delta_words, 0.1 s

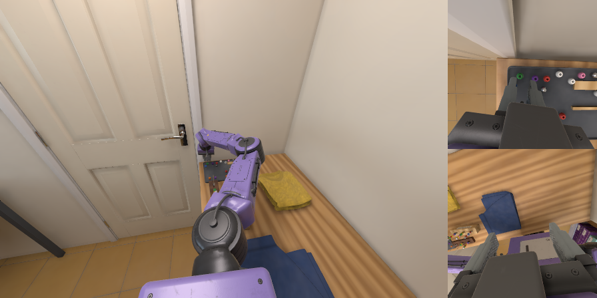R 299 139 -11, 0 100 0, 10 0 -99, 94. L -105 569 765, -1 94 34, 100 0 4, 22. Base. Head 84 33. Camera 635, 0 55 84, 100 0 0

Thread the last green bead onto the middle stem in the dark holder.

R right 0 L left 4 down 12 away 13 tipaway 2 ccw 2 B500500500
